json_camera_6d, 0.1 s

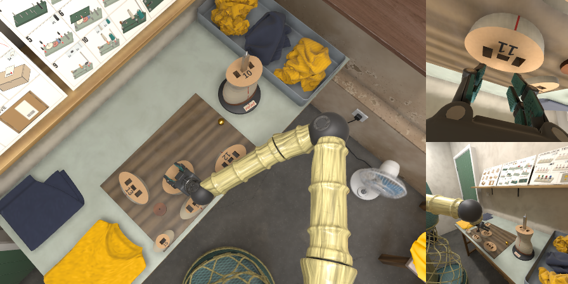R -158 132 1380, -52 -22 83, -62 76 -19, 55. Base. Camera 1452, -1 -26 -97
{"arm": {"position": [-0.158, 0.132, 1.380], "rotation": [0.588, 0.610, 0.531, -0.621, 0.761, -0.187], "gripper": 0.055}, "base": [0.000, 0.000, 0.000]}

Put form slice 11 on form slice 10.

{"arm": {"position": [-0.158, 0.133, 1.384], "rotation": [0.588, 0.610, 0.531, -0.620, 0.762, -0.188], "gripper": 0.055}, "base": [0.000, 0.000, 0.000]}
